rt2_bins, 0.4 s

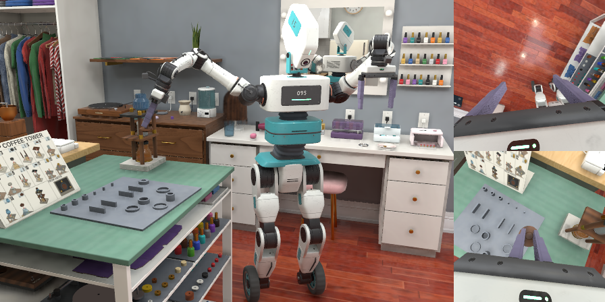R 230 -755 286, -7 -43 -90, -98 19 -1, 21. L 497 195 375, 0 0 -100, 0 -100 0, 128. Base. Camera 2146 -770 654, -95 19 -25, 20 98 0

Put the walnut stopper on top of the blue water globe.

0 64 124 171 127 129 72 226 128 128 128 128 128 128 0 128 128 128
